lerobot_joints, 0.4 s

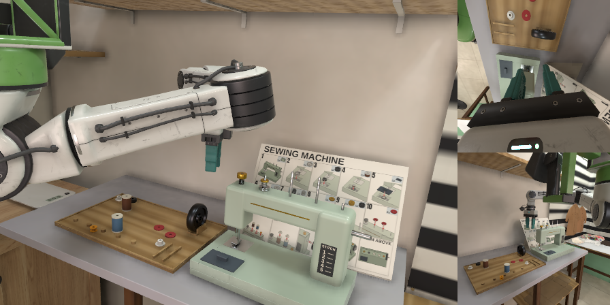R joints 43 104 -88 106 104 -88 126, 859 31 238, 0 0 -100, 89 45 0, 37. Torso joints 417. Base. Camera 126 -556 540, 78 57 -27, 60 -79 6
{"j1.pos": 42.7, "j2.pos": 103.6, "j3.pos": -88.3, "j4.pos": 105.8, "j5.pos": 103.8, "j6.pos": -88.0, "j7.pos": 126.4, "grip.pos": 40, "t1.pos": 416.9, "forward.pos": 0.0, "left.pos": 0.0, "turn_left.pos": 0.0}

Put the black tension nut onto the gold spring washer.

{"j1.pos": 33.0, "j2.pos": 100.5, "j3.pos": -92.0, "j4.pos": 103.8, "j5.pos": 100.0, "j6.pos": -85.4, "j7.pos": 116.4, "grip.pos": 40, "t1.pos": 416.6, "forward.pos": -0.1, "left.pos": 0.0, "turn_left.pos": 0.0}
